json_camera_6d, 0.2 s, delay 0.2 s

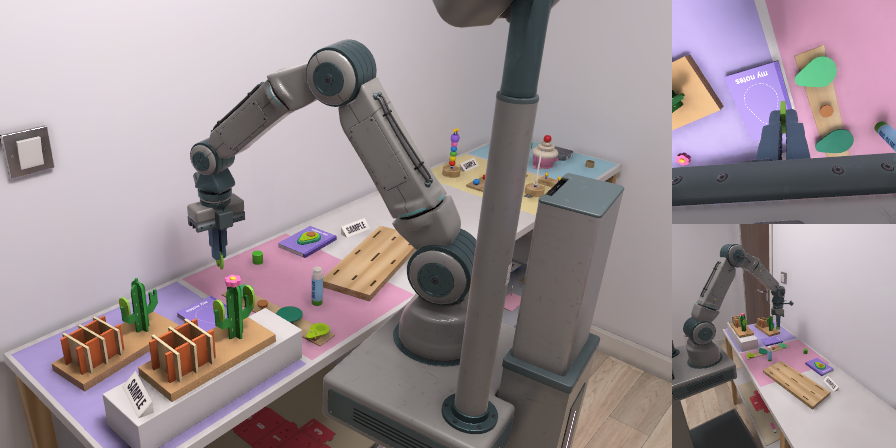R -254 62 1408, -3 89 45, 80 -25 54, 4. Base. Camera 831, 2 -90 -45
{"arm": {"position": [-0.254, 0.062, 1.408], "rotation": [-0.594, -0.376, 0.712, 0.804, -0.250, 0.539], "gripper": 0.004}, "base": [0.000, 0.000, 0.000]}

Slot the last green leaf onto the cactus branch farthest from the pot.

{"arm": {"position": [-0.338, 0.080, 1.356], "rotation": [-0.746, -0.318, 0.586, 0.666, -0.317, 0.675], "gripper": 0.000}, "base": [0.000, 0.000, 0.000]}
